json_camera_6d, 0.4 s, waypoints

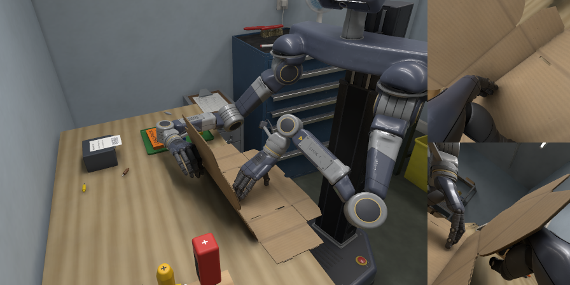R -49 96 971, 42 88 -24, 26 -37 -89, 10, tips 15 35 124, 21 60 126, 4 60 125, -12 60 122, -27 62 109. L 122 147 988, 3 84 53, 91 -24 33, 96, tips 16 9 123, 21 -106 124, 4 -105 125, -13 -107 122, -28 -104 102. Base. Camera 1480, -6 -84 -54
{"right": {"position": [-0.049, 0.096, 0.971], "rotation": [0.871, -0.308, 0.382, 0.260, -0.369, -0.892], "gripper": 0.010, "thumb": [0.015, 0.035, 0.124], "index": [0.021, 0.060, 0.126], "middle": [0.004, 0.060, 0.125], "ring": [-0.012, 0.060, 0.122], "little": [-0.027, 0.062, 0.109]}, "left": {"position": [0.122, 0.147, 0.988], "rotation": [-0.407, -0.478, 0.778, 0.913, -0.242, 0.329], "gripper": 0.096, "thumb": [0.016, 0.009, 0.123], "index": [0.021, -0.106, 0.124], "middle": [0.004, -0.105, 0.125], "ring": [-0.013, -0.107, 0.122], "little": [-0.028, -0.104, 0.102]}, "base": [0.000, 0.000, 0.000]}

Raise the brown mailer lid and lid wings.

{"right": {"position": [-0.106, 0.136, 0.984], "rotation": [0.942, -0.222, 0.253, 0.168, -0.340, -0.925], "gripper": 0.010, "thumb": [0.015, 0.035, 0.124], "index": [0.021, 0.059, 0.125], "middle": [0.004, 0.059, 0.125], "ring": [-0.012, 0.060, 0.122], "little": [-0.027, 0.062, 0.109]}, "left": {"position": [0.126, 0.153, 0.982], "rotation": [-0.399, -0.478, 0.782, 0.915, -0.261, 0.307], "gripper": 0.096, "thumb": [0.015, 0.007, 0.124], "index": [0.021, -0.106, 0.124], "middle": [0.003, -0.108, 0.126], "ring": [-0.013, -0.107, 0.122], "little": [-0.028, -0.104, 0.102]}, "base": [0.000, 0.000, 0.000]}
